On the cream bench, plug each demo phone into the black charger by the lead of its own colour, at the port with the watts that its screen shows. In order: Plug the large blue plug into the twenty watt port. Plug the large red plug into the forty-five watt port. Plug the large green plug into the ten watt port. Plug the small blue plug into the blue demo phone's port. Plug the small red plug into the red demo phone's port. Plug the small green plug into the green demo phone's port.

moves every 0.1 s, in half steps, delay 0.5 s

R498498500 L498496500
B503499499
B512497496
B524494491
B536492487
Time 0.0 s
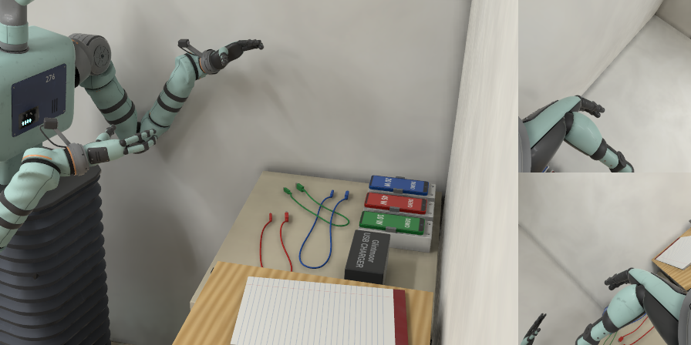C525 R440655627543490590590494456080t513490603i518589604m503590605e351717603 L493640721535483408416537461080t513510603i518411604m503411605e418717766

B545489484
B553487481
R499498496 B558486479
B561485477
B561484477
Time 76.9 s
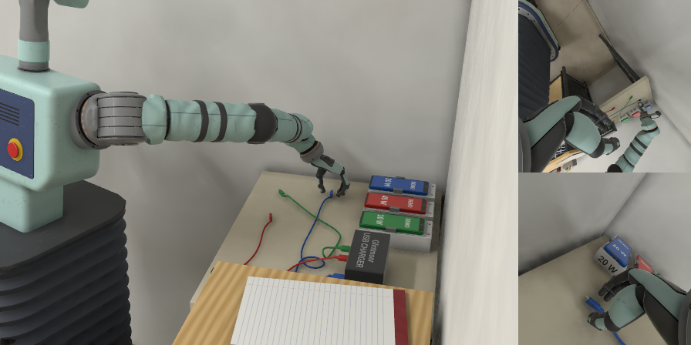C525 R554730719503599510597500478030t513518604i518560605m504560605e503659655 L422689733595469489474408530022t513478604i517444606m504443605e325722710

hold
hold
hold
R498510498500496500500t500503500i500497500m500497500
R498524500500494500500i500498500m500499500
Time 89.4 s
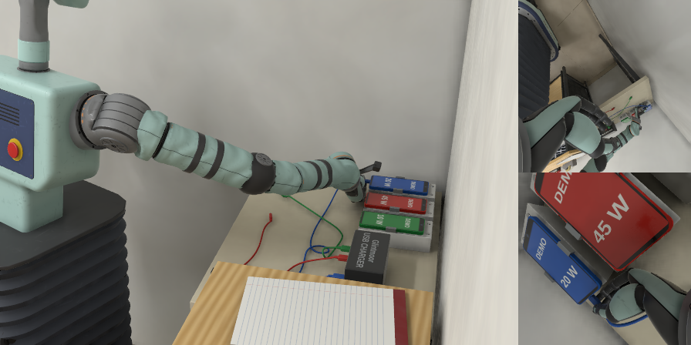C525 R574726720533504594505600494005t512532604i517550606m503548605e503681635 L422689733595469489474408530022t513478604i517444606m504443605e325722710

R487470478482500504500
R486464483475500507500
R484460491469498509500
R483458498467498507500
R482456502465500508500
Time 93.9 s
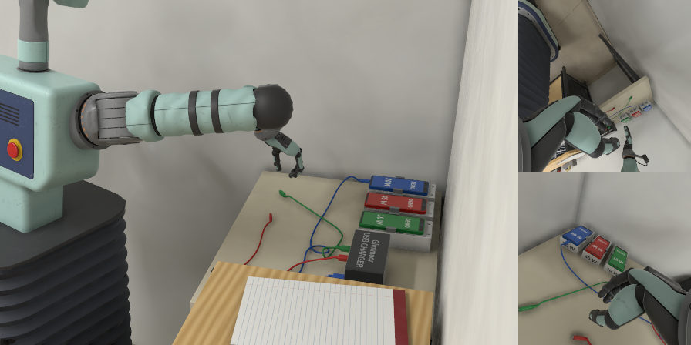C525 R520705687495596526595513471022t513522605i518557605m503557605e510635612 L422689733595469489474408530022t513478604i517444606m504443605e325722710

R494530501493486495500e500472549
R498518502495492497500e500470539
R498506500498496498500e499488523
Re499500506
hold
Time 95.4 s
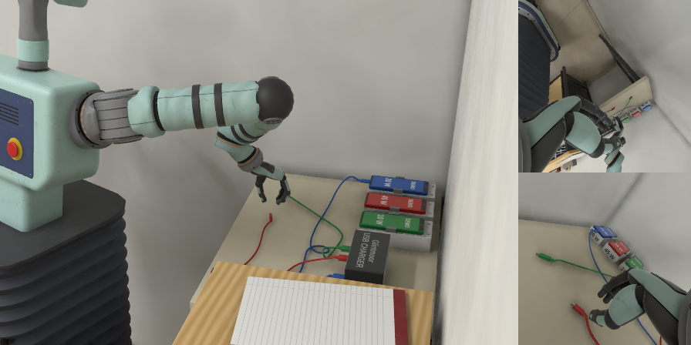C525 R513722684500599511600500503022t513522605i518557605m503556605e510633623 L422689733595469489474408530022t513478604i517444606m504443605e325722710

R498518500e492500541
R498510502e495502526
R498504500500498500500e498502511
hold
hold
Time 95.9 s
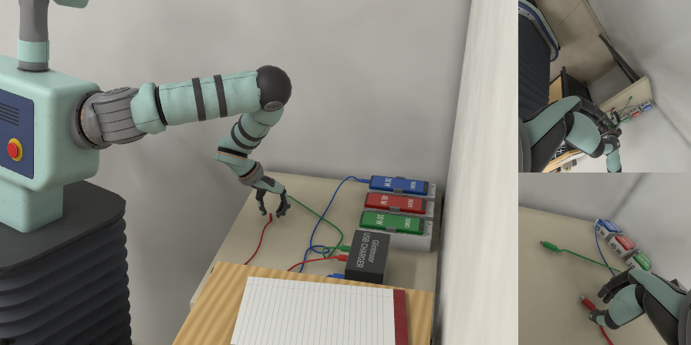C525 R514732684499599511600500504022t513522605i518557605m503556605e509631637 L422689733595469489474408530022t513478604i517444606m504443605e325722710

Rm500501501
Rt500503500i500497500m500499501
R498498498t500506500i500495500m500496501
R498496498i500495500
Rt500505500i500495500m500495500
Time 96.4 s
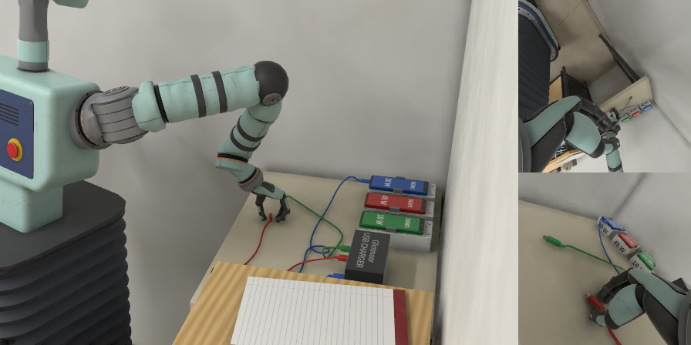C525 R514735685500599511600500504022t513522605i518557605m503556605e508631640 L422689733595469489474408530022t513478604i517444606m504443605e325722710

Rt500505500i500495500m500495500
Rt500505500i500494500m500495500
Rt500505500i500494500m500495500
Ri500496500m500495500
Rt500502499i500497499m500499500
Rt501513496i499490497m500496498
Rt502522491i499485493m500493496
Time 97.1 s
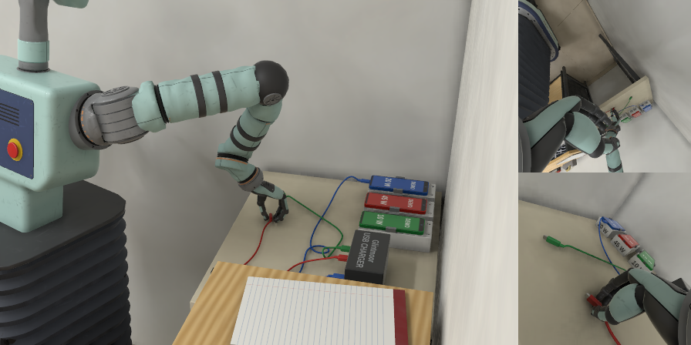C525 R514734685500599511600500504007t513530605i518549606m503550605e508631640 L422689733595469489474408530022t513478604i517444606m504443605e325722710

Rt503527488i499481492m501491496
Ri498482491
hold
hold
Ri498483492
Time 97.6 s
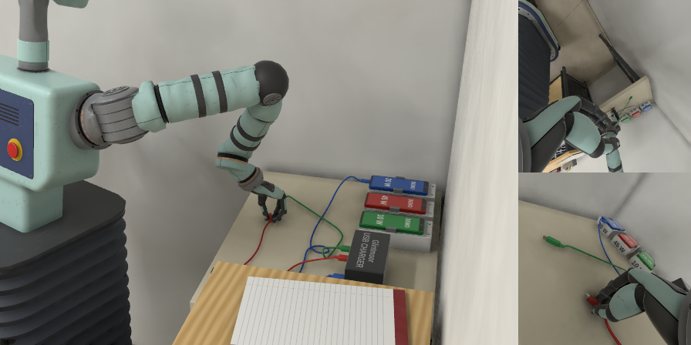C525 R514734685499599511600500504002t513532605i518546606m503546605e508631640 L422689733595469489474408530022t513478604i517444606m504443605e325722710

hold
hold
hold
hold
R500498500
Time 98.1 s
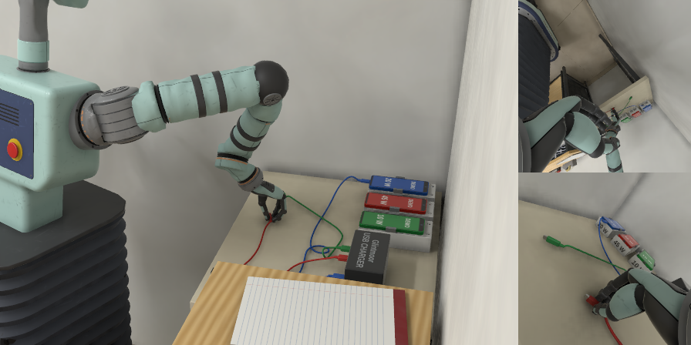C525 R514734685499599511600500504001t513532605i519545606m505546605e508631640 L422689733595469489474408530022t513478604i517444606m504443605e325722710

hold
R500498498
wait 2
R500492498
R500484498e501498487
R498472498502504502500e505498468
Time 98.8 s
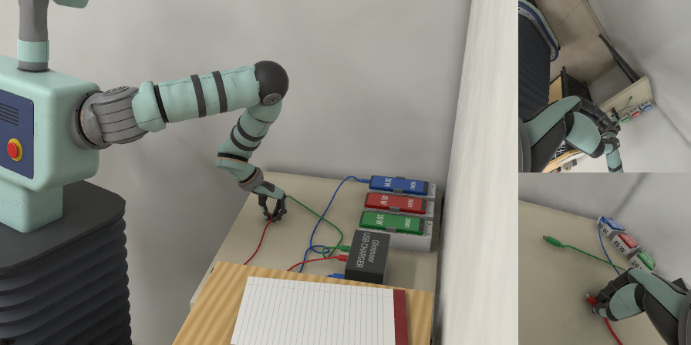C525 R514734685499599511600500504001t513532605i518545606m505546605e508631640 L422689733595469489474408530022t513478604i517444606m504443605e325722710

R498466498507506505500e503490467
R500462498512510508500e502486463
R500458498515514511500e499482457
R502466498518518515500
R506472499520522516500
R512480499520522516500
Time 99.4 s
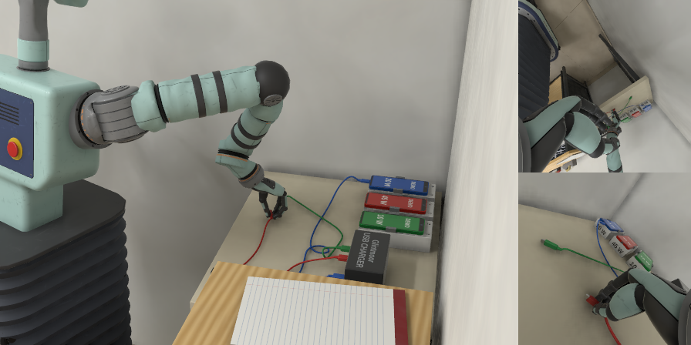C525 R514731684499599512600501502001t513532605i518545606m505546606e509630634 L422689733595470489474408531022t513478604i517444606m504443605e325722710

R518486500520522518500
R521492504522522518500
R523496503522522516500
R523496503520522516500
R525496503520522518500
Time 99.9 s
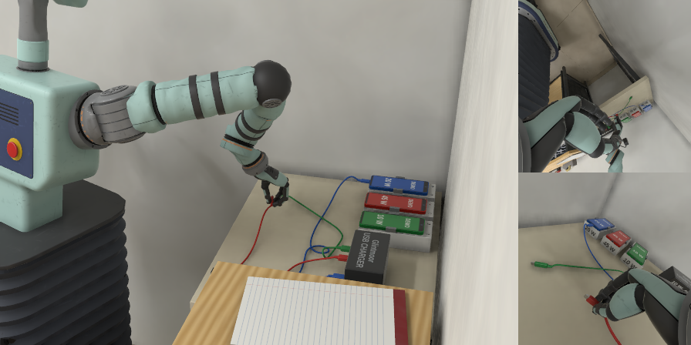C525 R515722685490595529598515487001t513532605i518545606m505546606e509627622 L422689733595469489474408530022t513478604i517444606m504443605e325721709

R526496505522520516500
R523496503522522516500
R521498504522522518500
R523498503522522516500
R525498503520522516500
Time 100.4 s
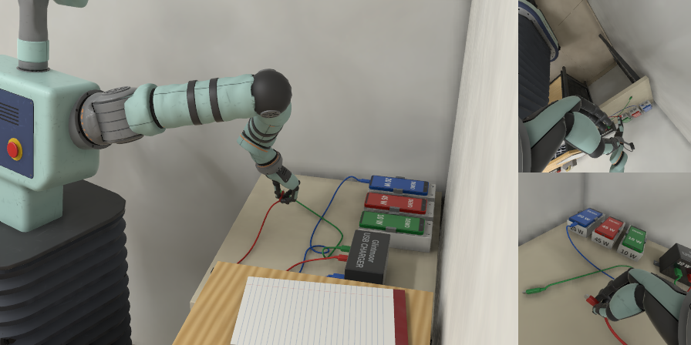C525 R521721687482585549589535472001t513532605i518545606m505546606e509629614 L422689733595469489474408530022t513478604i517444606m504443605e325721709

R524498505520522516500
R522498506522522516500
R522496506522520516500
R523496503520522518500
R521498504520522518500
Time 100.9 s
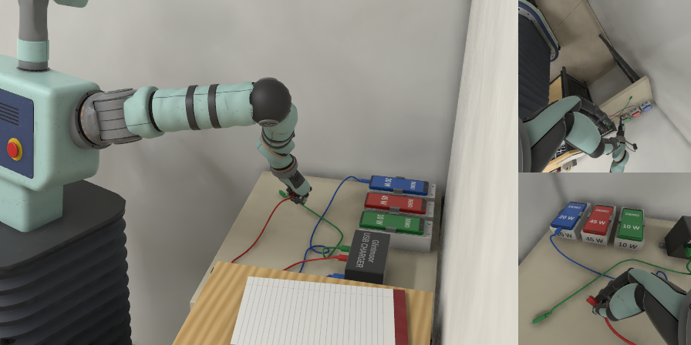C525 R528720689482570569575555464001t513532605i518545606m505546606e509632610 L422689733595470489474408530022t513478604i517444606m504443605e325721709

R522498506522522516500
R522496506522522516500e505510505
R521498504520522516500e503506505
R520498506520522516500
R520498506522522516500
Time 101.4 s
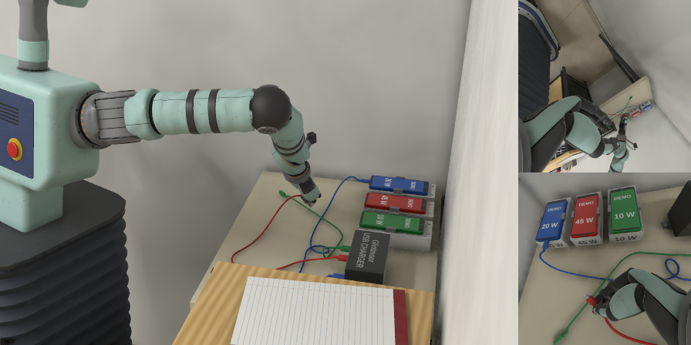C525 R536720691487552584556574462001t512532605i518545606m505546606e509635608 L422689733595470489474408530022t513478604i517444606m504443605e325721709

R522496506522522516500
R522498506520522518500
R520498506520522518500
R520498506522522516500
R522496507522522516500
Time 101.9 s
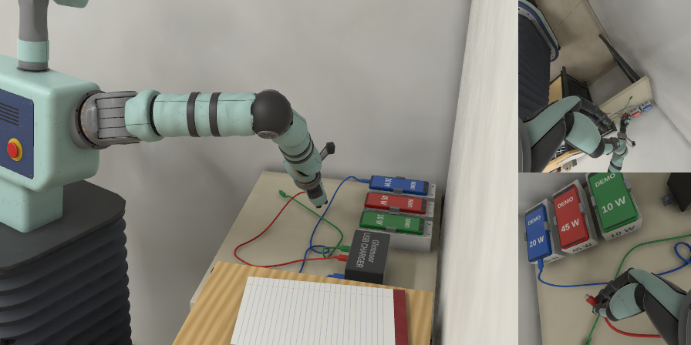C525 R542720693499533594535588469001t512532605i518545606m505546606e510638609 L422689733595470489474408530022t513478604i517444606m504443605e325722710

R520496508520522516500
R520498506520520516500
R522502506519520514500
R523508503517518513500
R527514500512514510500
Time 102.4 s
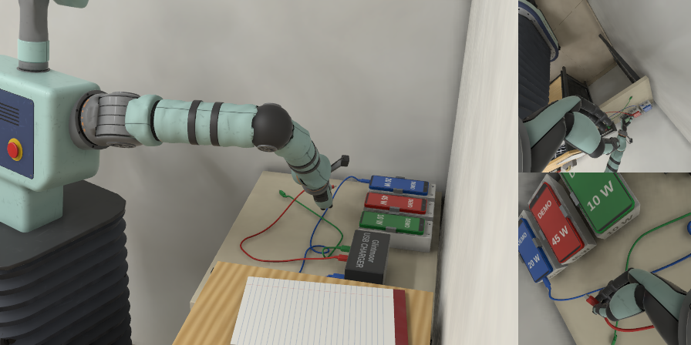C525 R549720695516515598514597482001t512532605i518545606m505546606e510646606 L422689733595470489474408530022t513478604i517444606m504443605e325722710

R530520496510508506500
R527520494505504503500
R523518493
R515510495
R507502496
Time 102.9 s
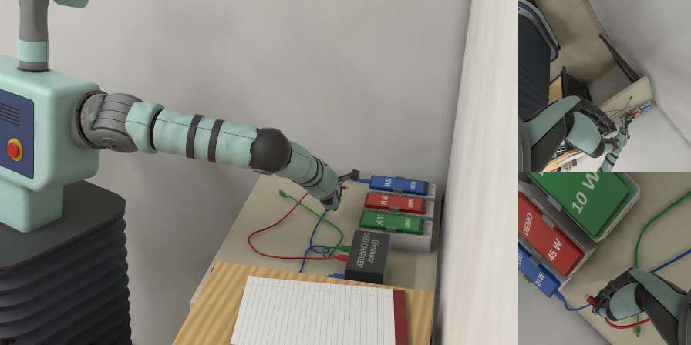C525 R557721697532503595497600498001t512532605i518545606m505546606e509658605 L422689733595470489474408530022t513478604i517444606m504443605e325722710

R502498498
R500496498
hold
R498496500
hold
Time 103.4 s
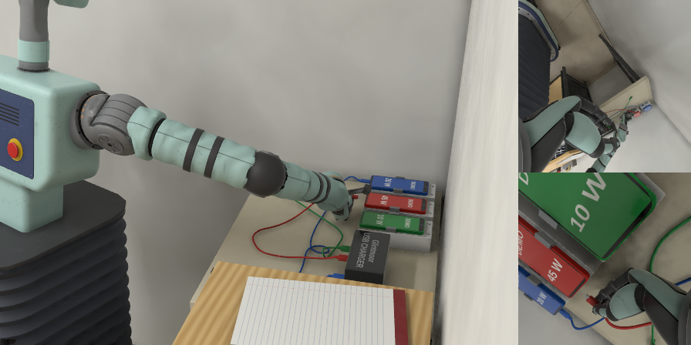C525 R564726696534501594495600501001t512532605i518545606m505546606e507668605 L422689733595470489474408530022t513478604i517444606m504443605e325722710

hold
hold
hold
R496494501
R496492501
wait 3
R503496497497498507500
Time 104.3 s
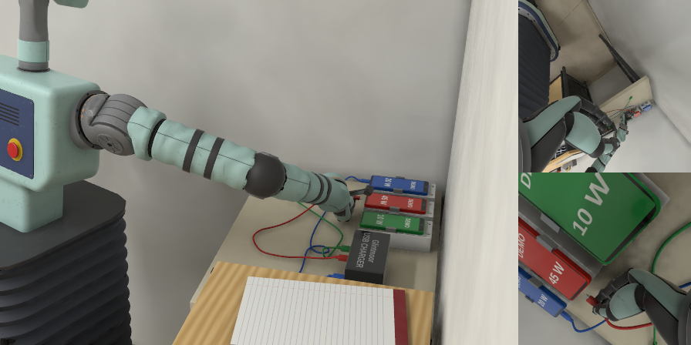C525 R564727696534501594495600501001t512532605i518545606m505546606e507668606 L422689733595470489474408530022t513478604i517444606m504443605e325722710

R507496494497496513500
R507496494498496511500
R505496497
R503494497
R503494497
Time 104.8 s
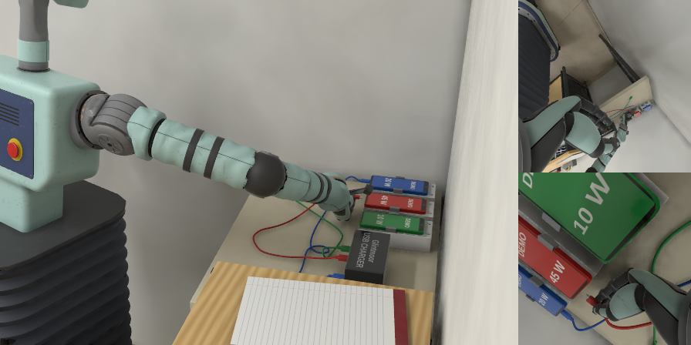C525 R565726696534502594493600500001t512532605i518545606m505546606e507667606 L422689733595470489474408530022t513478604i517444606m504443605e325722710

R503494497
R505494497
R508494498
R508494498
R507494496
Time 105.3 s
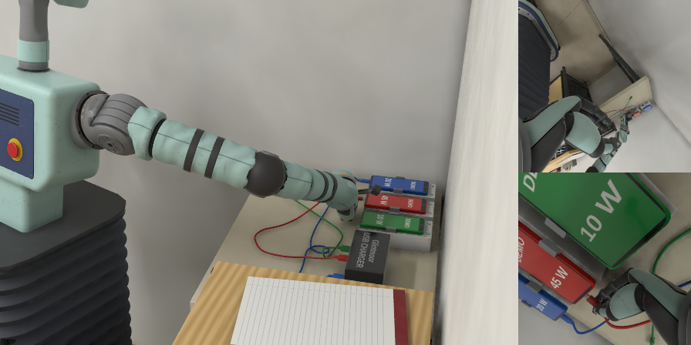C525 R566726695532505595488599499001t512532605i518545606m505546606e507668607 L422689733595469489474408530022t513478604i517444606m504443605e325722710

R509494496
R509494496
hold
hold
R509494496t505527487i498481491m499490495
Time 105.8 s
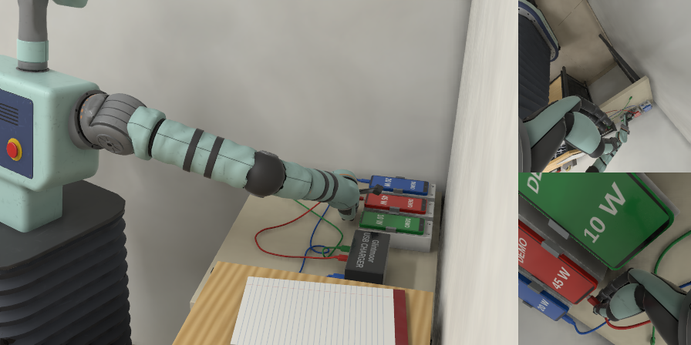C525 R567726695532505595488599499001t512533605i518546606m504546606e507668608 L422689733595469489474408530022t513478604i517444606m504443605e325722710

R513494495
R513492495t505528486i498480490m500490495
R513492495
R513494495
R513494495
hold
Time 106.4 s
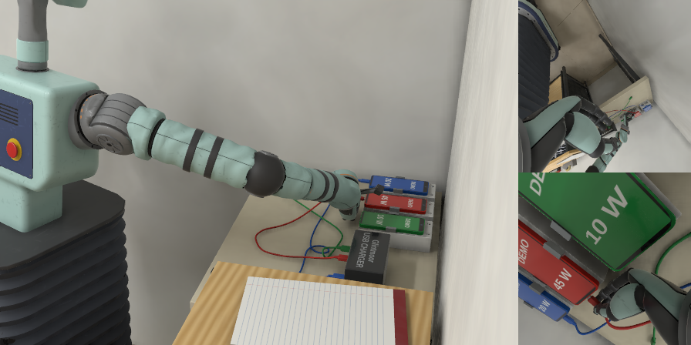C525 R568726695531505595487599499001t510533605i518546606m502546606e507669609 L422689733595469489474408530022t513478604i517444606m504443605e325722710

hold
R513492495
R513490495
R511494495
R511498495
hold
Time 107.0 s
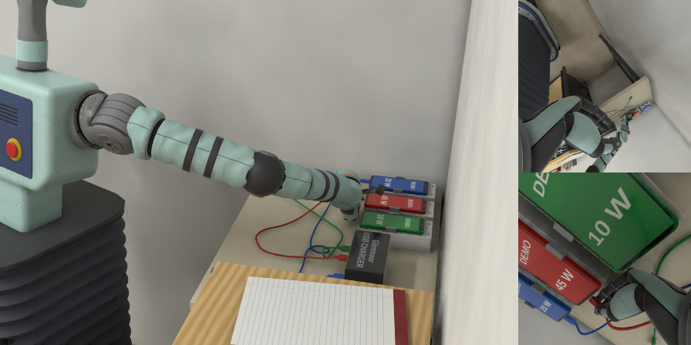C525 R568726695531505595487599499001t509533604i518546606m502547606e507669609 L422689733595469489474408530022t513478604i517444606m504443605e325722710

R510492498
hold
hold
hold
R505492497
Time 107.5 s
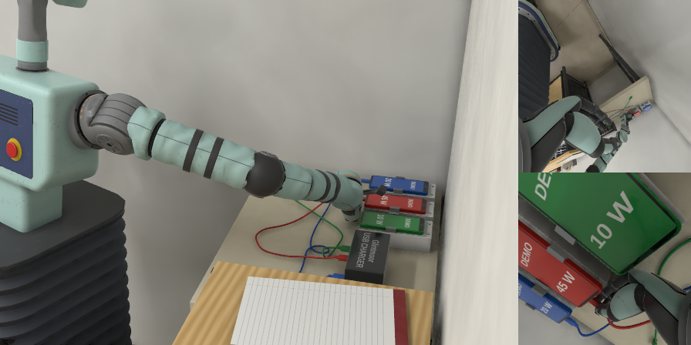C525 R569726694531505595488599499001t509534604i518546606m502548606e507670609 L422689733595469489474408530022t513478604i517444606m504443605e325722710

R499492496
R500494498
R502494498
hold
hold
R498494498
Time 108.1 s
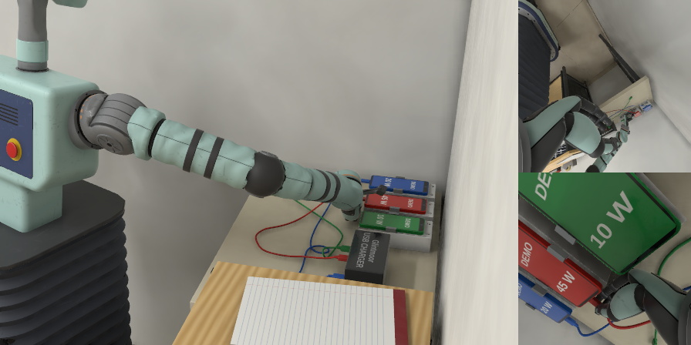C525 R569726694532505595488599499001t509534604i518546606m502547606e507669609 L422689733595469489474408530022t513478604i517444606m504443605e325722710

R496496499
R496496499
hold
hold
Rt505524489i498483492m501491495
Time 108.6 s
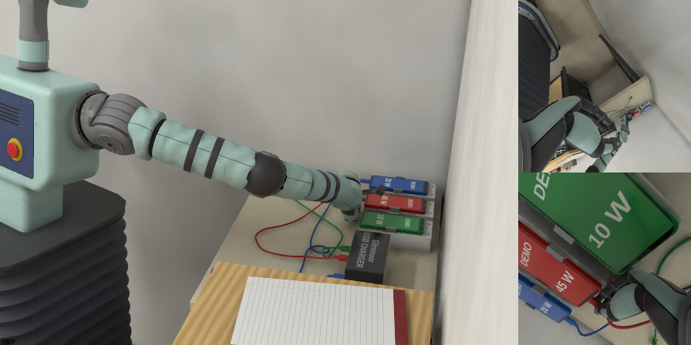C525 R568726694532505595488599499001t510534604i518546606m502547606e507669608 L422689733595469489474408530022t513478604i517444606m504443605e325722710

R498494498t503509496i499496497m501500498
Rt502490500i500512500m501510499
Rt502484500i499514500m501510500
Rt502482500i500515499m501512500
R498496498t501489500i499508499
R496496493t500496500i500502500m500504500
R493494487498500500500
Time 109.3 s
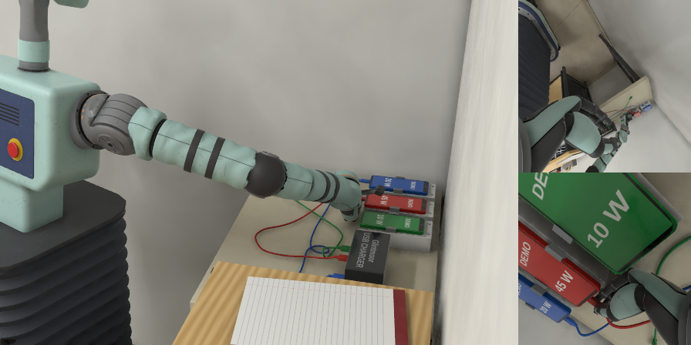C525 R568726694532505595488599499002t511533604i518548606m503549605e507668608 L422689733595470489474408530022t513478604i517444606m504443605e325722710

R489488480494500501500t500501500i500499500
R489480476488500503500
R488470480482498504500
R486462485477498505500
R484458491469500507500
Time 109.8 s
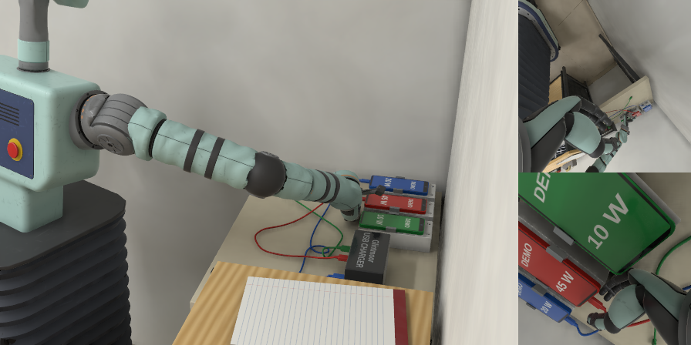C525 R568726693532505595488599499033t513516604i518562605m504561605e507668607 L422689733595470489474408530022t513478604i517444606m504443605e325722710

R483456498465500510500
R484456501465500510500
R482458504465500510500
R481460506465500508500
R481460508465500508500
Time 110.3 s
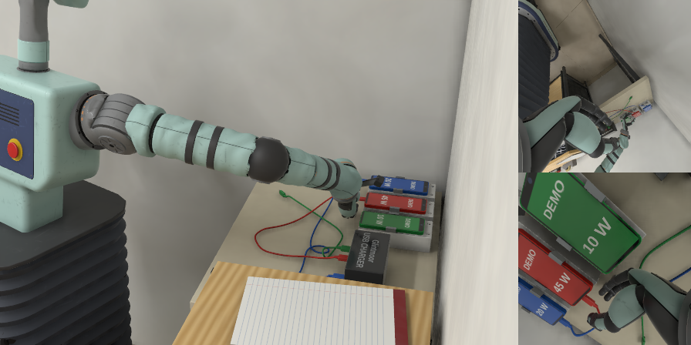C525 R565720688531521593485597483032t513517604i518561605m503562605e509653605 L422689733595469489474408530022t513478604i517444606m504443605e325722710

R483464508467500507500
R483468508473500506500
R487476507480500504500
R491482504487500505500
hold
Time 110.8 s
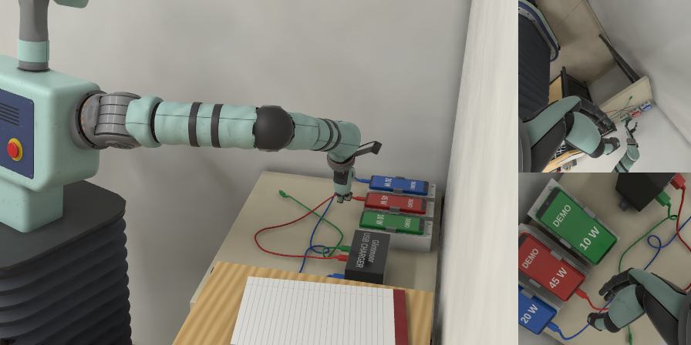C525 R561711688529552580478585453031t513517604i518561605m503562605e510641611 L422689733595469489474408530022t513478604i517444606m504443605e325722710

hold
hold
R496494501500496498500t500502500i500498500m500497500
R493490504497490495500t500504500i500496500m500495500
R489486506494484493500i500496500
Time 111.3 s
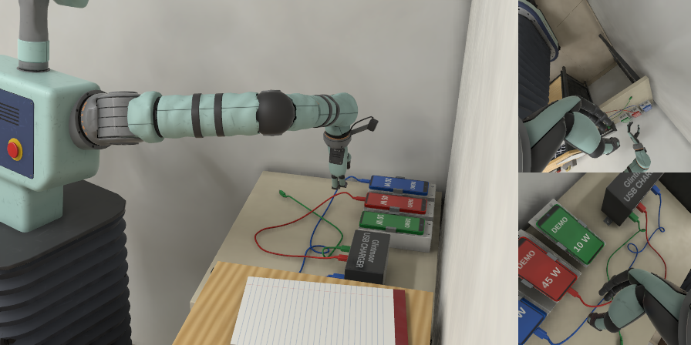C525 R558706689526568569474573437031t513517604i518561605m503562605e511638617 L422689733595469489474408530022t513478604i517444606m504443605e325722710

R484482510494478491500i500498500m500499500
R482478512494472489500t500511498i500493499m500497499
R481476514491468488500t499500500i500499500m500499500
R479476517491466486500t500509498i500494499m500496499
R479476517491466486500t500496501i500502500m500501500
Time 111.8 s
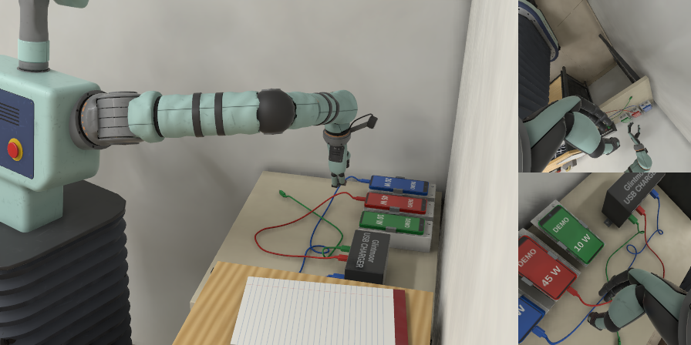C525 R557705689524568569479573435026t513520604i518559605m503558605e511637617 L422689733595470489474408530022t513478604i517444606m504443605e325722710

R479476515491466488500
R479476515491466488500i500504501m500502501e498482509 Le501500504
R479476515491466488500
R479474517491466488500
R481474516491466486500
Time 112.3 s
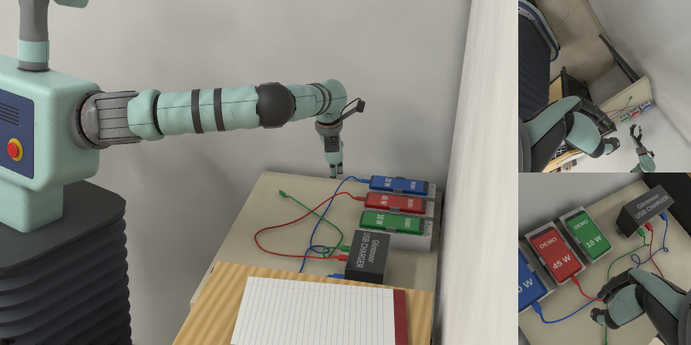C525 R552700693512572569507568427014t513527603i518553605m503555605e510634618 L422689733595469489474408530022t513478604i517444606m504443605e325722710

R479476515491466486500
R479476515491466488500
R479478515491468488500
R479484517491466488500
R479490517491466488500
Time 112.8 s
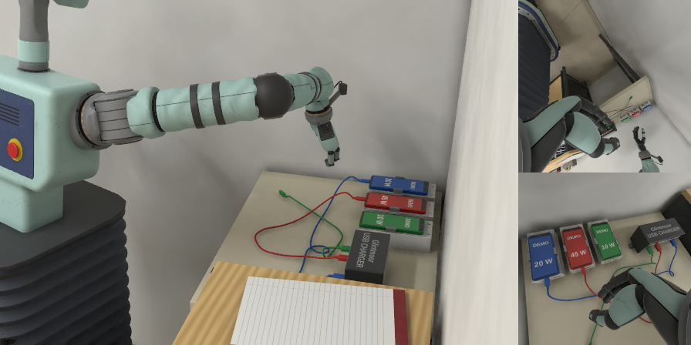C525 R547694698500577564539559430022t513522604i518557605m503557605e510630620 L422689733595469489474408530022t513478604i517444606m504443605e325722710

R479500517491466486500
R479510517491466486500
R479516517491466488500
R479520517491466488500
R477522515491468488500
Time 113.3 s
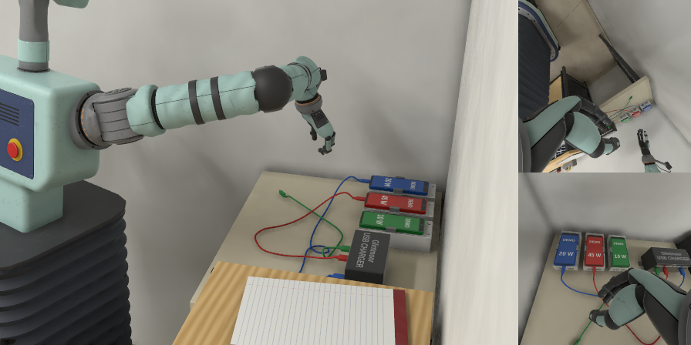C525 R541690702490583555567547442022t513522604i518557605m503557605e509627621 L422689733595469489474408530022t513478604i517444606m504443605e325722710

R477522515493466487500
R479522515493466485500
R479522515491466486500
R479522517491466488500
R479522517491466488500
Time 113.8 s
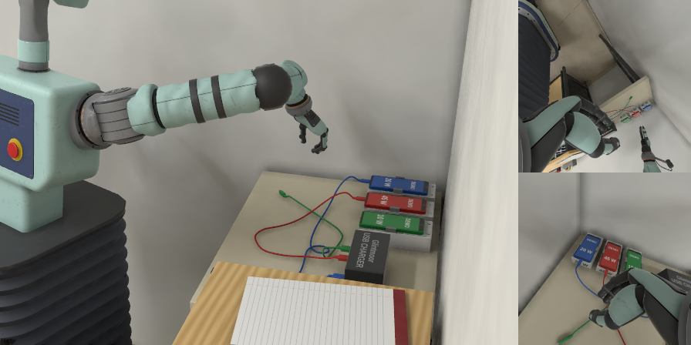C525 R536695706485589544588532465022t513522604i518557605m503557605e509628625 L422689733595470489474408530022t513478604i517444606m504443605e325722710

R477522515491468486500
R477522517491468486500
R479522515491466488500e499504523
R479524515491466488500
R481530514493466487500
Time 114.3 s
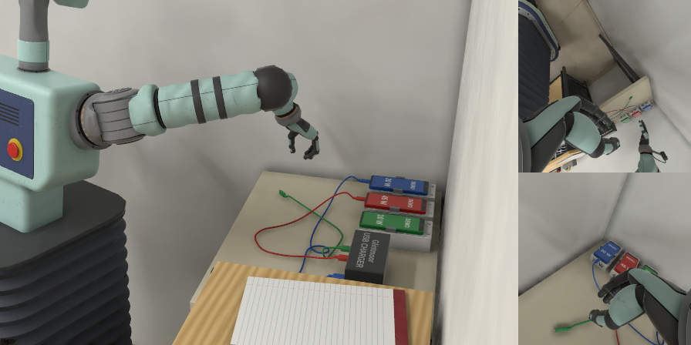C525 R530702710484594531598519493022t513522604i518557605m503557605e510630629 L422689733595469489474408530022t513478604i517444606m504443605e325722710

R484536512493466487500
R490538508491470488500
R491538506494476489500
R495528503496482493500
R497518503497488497500
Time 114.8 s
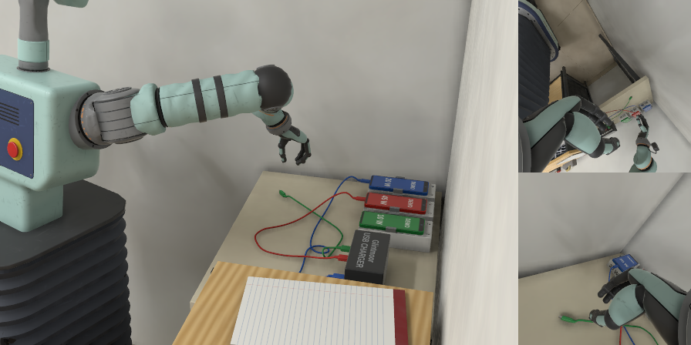C525 R524711715490598517596506527022t513522604i518557605m503557605e510633634 L422689733595469489474408530022t513478604i517444606m504443605e325721710

R498508500
hold
R498496498
hold
hold
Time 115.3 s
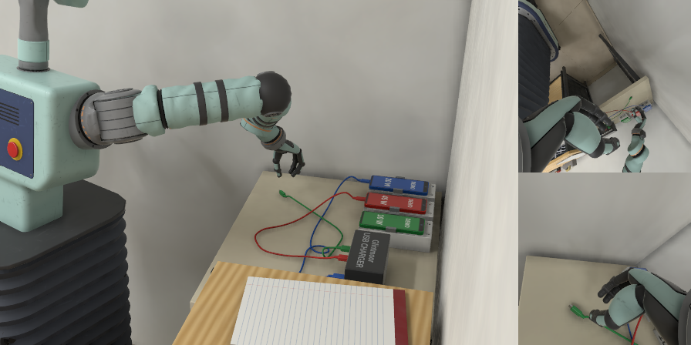C525 R523720717495599510589500546022t513522604i518557605m503557605e510637638 L422689733595469489474408530022t513478604i517444606m504443605e325721710

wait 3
R500498498
hold
hold
R498496498
R498498498
R498508500
R498520500
R498536502500498498500
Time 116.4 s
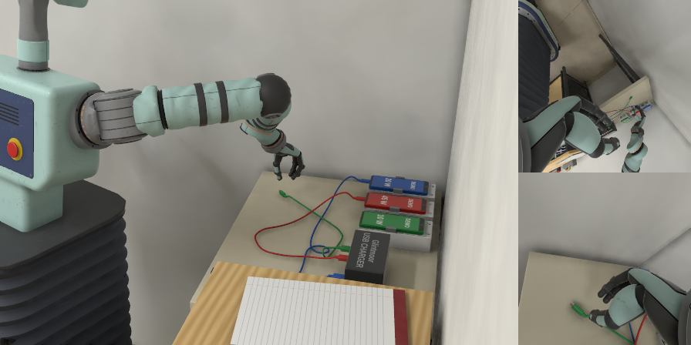C525 R523721717495599510588500547022t513522604i518557605m503557605e510638638 L422689733595469489474408530022t513478604i517444606m504443605e325721710

R497544503
R497540503
R498530502
R496520501
R496512501
hold
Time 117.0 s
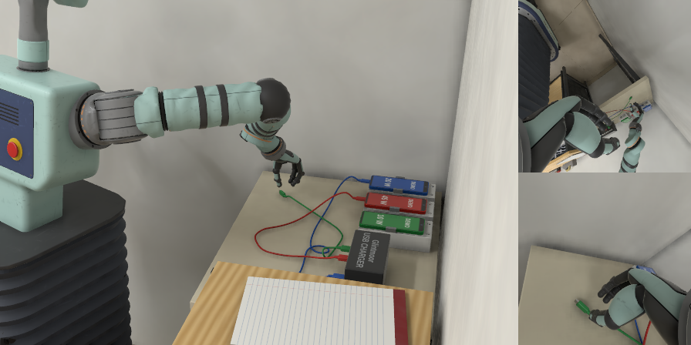C525 R523729717495599509588500548022t513522604i518557605m503557605e509643640 L422689733595470489474408530022t513478604i517444606m504443605e325721710

hold
R498496498t500503500i500497500m500497500
R500494498t500505500i500494500m500495500
Rt500505500m500495500
Rt500504500i500494500m500495500
